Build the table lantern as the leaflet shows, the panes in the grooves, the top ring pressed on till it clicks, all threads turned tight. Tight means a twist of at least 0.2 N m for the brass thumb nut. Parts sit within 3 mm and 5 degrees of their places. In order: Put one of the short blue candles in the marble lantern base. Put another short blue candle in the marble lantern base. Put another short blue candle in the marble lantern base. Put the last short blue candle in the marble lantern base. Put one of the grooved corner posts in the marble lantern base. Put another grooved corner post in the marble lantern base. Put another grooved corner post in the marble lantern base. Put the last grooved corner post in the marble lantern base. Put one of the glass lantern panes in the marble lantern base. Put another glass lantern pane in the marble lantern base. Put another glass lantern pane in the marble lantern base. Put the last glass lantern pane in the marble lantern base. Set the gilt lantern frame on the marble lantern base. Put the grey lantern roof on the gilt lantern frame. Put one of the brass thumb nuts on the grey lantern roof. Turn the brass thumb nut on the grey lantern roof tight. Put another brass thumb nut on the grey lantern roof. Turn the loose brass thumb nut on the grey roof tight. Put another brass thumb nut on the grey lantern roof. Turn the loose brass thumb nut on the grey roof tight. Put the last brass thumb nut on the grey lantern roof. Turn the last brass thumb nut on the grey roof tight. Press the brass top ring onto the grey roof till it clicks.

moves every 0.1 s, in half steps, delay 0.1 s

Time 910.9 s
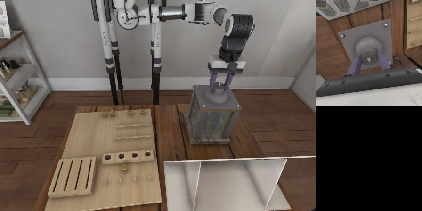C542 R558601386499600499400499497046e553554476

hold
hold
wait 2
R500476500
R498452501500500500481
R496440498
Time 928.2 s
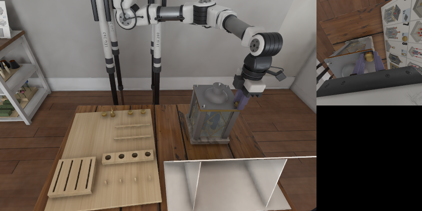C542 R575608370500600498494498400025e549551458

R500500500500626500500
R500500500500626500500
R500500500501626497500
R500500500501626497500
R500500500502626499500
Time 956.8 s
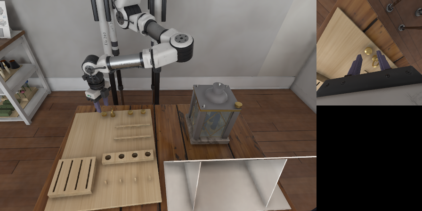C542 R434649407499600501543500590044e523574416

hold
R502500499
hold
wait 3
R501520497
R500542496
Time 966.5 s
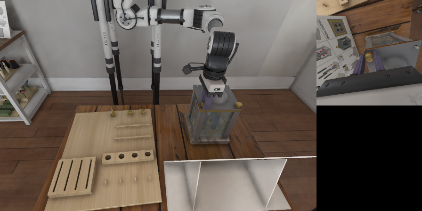C542 R543608369500600499504501600025e550557460

R496506500500628500500
R496508500500628500500
R496506500500628500500
R497506502502618499500
R498506501502578499500
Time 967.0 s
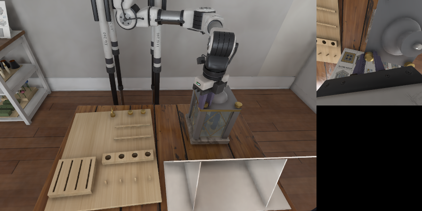C542 R543608369500600498591501541025e550558460

hold
R498506501501508502500
hold
hold
hold
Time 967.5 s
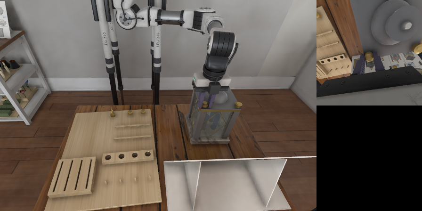C542 R543608369500600498600500508025e550558460

R498506501501500502510
R498506501501500502509
hold
R498506501
R498500501500500500500
hold
R500498500500474500500
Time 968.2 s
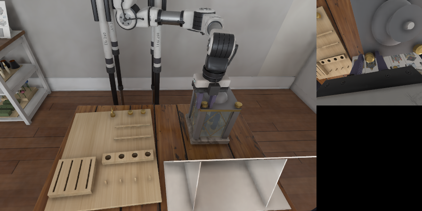C542 R542609369499600499600501508035e550559460

R502496499500428500500
R502496499500390500500e500502500
R502496499500376500500
R500500500501374502500
R500500500500374500500
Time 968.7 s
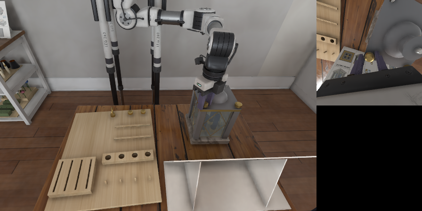C542 R543608369500600499575501566034e550559460

R500500500500374500500
R500500500500374500500
R500500500500374500500
R500500500500374500500
R500500500498374501500
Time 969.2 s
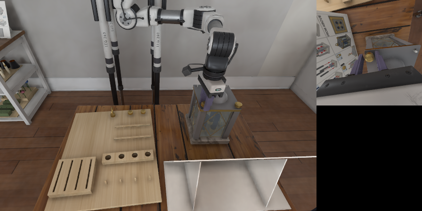C542 R543608369500600499474501597034e550557460

R500500500498374501500
R500500500500374500500
R500500500500374500500
R499500498500374500500
R500500500498374501500
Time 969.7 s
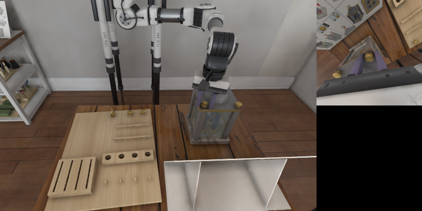C542 R543608369500600499402500521034e550555460

R500500500498374501500
R500500500500374500500
R500500500501374502500
R500500500500374500500e499496498
R500500500500374500500
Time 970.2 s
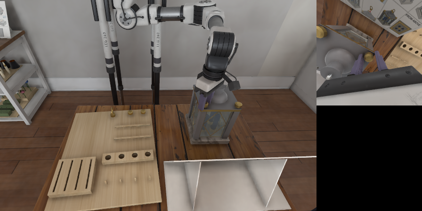C542 R542608369500600499438499422034e550552460

R499500498500374500500
R500500500500374500500
R500500500500374500500
R500500500500374500500
R500500500500374500500
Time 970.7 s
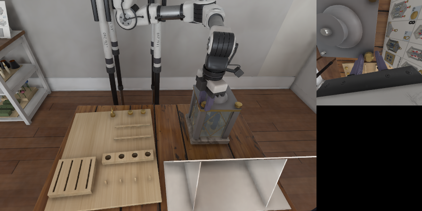C542 R543608369500600499542499409034e549549460

R500500500500400500467
R500500500500448500500
R500500500498484501500
hold
hold
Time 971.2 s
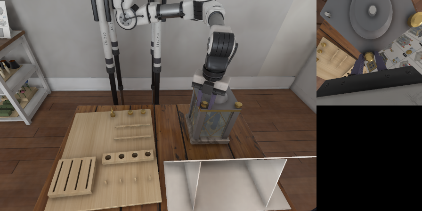C542 R543608369500600499589500455026e549547460

hold
R500500500500528500500
R500500500502574499500
R500500500502610499500
R500500500500624500500
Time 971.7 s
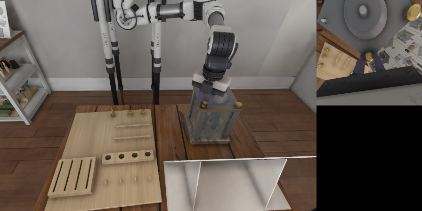C542 R543608369500600499578500437025e549547460

R502500499500626500500e504522502
R502500499500626500500
R502500499500626500500
R502500499500626500500
R503500498500626500500
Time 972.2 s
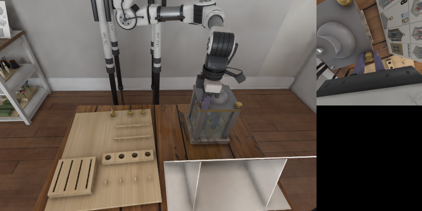C542 R542608370499600499479499402025e550551460

R502500496499626498500
R502500496499626498500
R502500496497626499500
R501500494500626500500
R500500496500626500500e501516497
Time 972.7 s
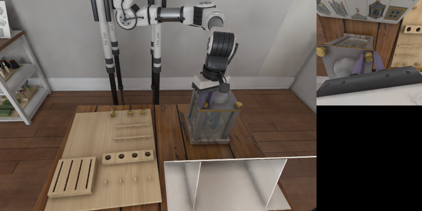C542 R543608370500600499403499474025e550554460

R500500496498626501500
R500500496498626501500
R500500496498626501500
R498500497498628501500
R498500497498628501500
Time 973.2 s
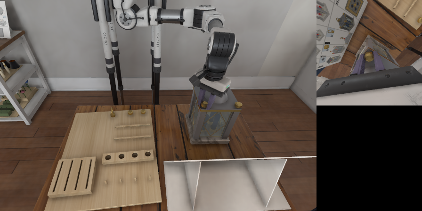C542 R543608370500600499433500574025e550556460

R498500497500626500500
R496500498500626500500
R496500498500626500500
R497500499500626500500
R497500499500626500500e501512502
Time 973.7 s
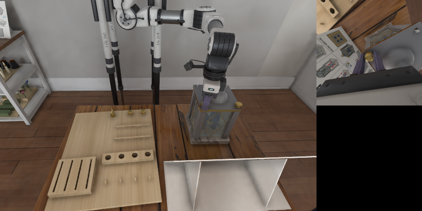C542 R543608369500600499537501593025e550557460

R497500499500628500500
R497500499500628500500
R498500501500600500500
R498500501500552500500
hold
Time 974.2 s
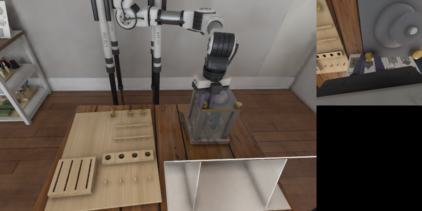C542 R543608369500600499599500514025e550559460

R498500501500502500500
hold
R498500501500500500510
R498500501500500500508
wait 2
R498500501500498500500
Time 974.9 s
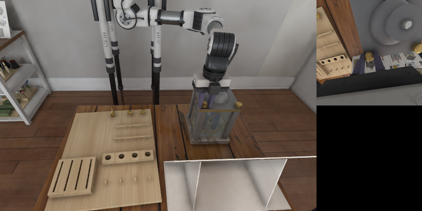C542 R543608369500600499600500507025e550559460

hold
R503500501500490500500
R502500499500450500500
R500500500500406500500
R500500500500380500500
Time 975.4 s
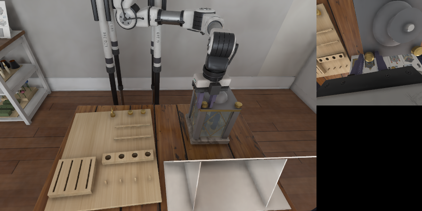C542 R543608369500600499598501520033e550559460

R500500500500374500500
R500500500500374500500
R500500500499374503500e500500500
R500500500498374501500
R500500500500374500500
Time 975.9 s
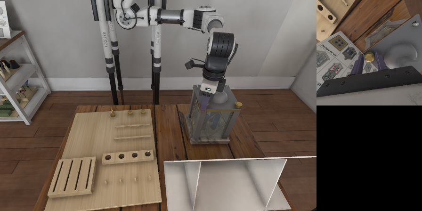C542 R543608369500600499529501596033e550557460

R500500500500374500500
R500500500500374500500
R500500500498374501500
R500500500498374501500
R500500500500374500500e500500500
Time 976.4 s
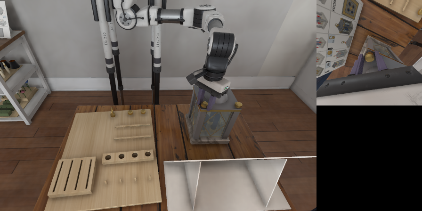C542 R543608369500600499427501569033e550556460

R500500500501374502500
R499500498501374502500
R500500500500374500500
R500500500500374500500
R500500500500374500500
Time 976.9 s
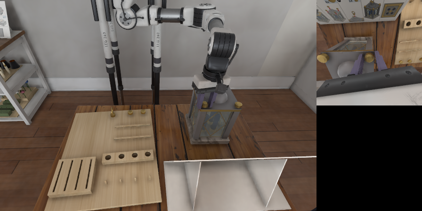C542 R543608369499600499406499466033e550554460

R500500500500374500500
R500498500500374500500
R500500500500374500500
R500500500500374500500
R500500500500374500500
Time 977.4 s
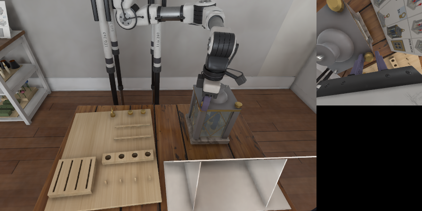C542 R543608369499600499488499401033e550551460

R500500500500374500500
R500500500500374500500
R498500501500382500467
R498500501500424500500
R500500500500468500500
